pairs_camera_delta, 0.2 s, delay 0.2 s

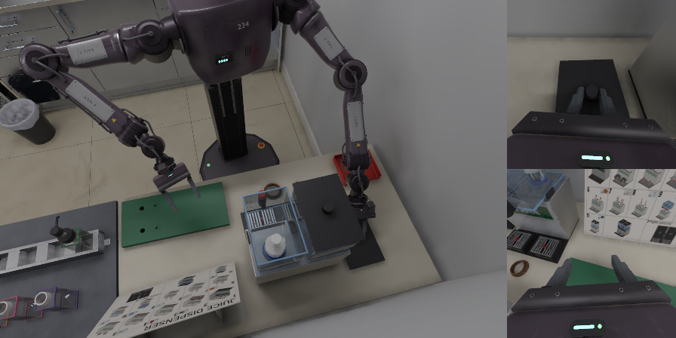R -227 108 945, 43 86 28, -83 50 -24, 74. L 385 246 1034, 8 98 19, -100 9 -2, 28. Base. Camera 1068, -2 -47 -88

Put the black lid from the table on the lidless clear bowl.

R: position x=+0 y=+0 z=+0 | L: position x=+1 y=-1 z=+0 rotation rx=+0.0 ry=+0.0 rz=-0.1 grip=-14 | base forward=+0 left=+0 turn_left=+0.0
